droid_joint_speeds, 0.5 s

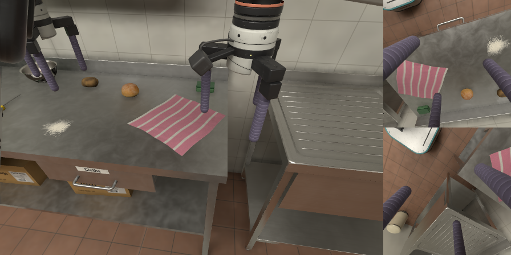R joints 143 27 75 99 98 117 -143, 454 -34 1191, 0 0 -100, 15 99 0, 116. L joints 154 -14 -45 83 61 -105 -10, 561 420 1189, 0 0 -100, 5 100 0, 116. Torso joints 651. Camera 137 12 1418, 75 11 -65, 14 -99 0

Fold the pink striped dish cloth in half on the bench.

[-0.32, -0.30, -0.13, -0.31, -0.06, -0.32, 1.09, 0.06, -0.38, 0.03, 0.17, -0.30, 0.04, 0.21, -0.19, 0.06, 0.000]
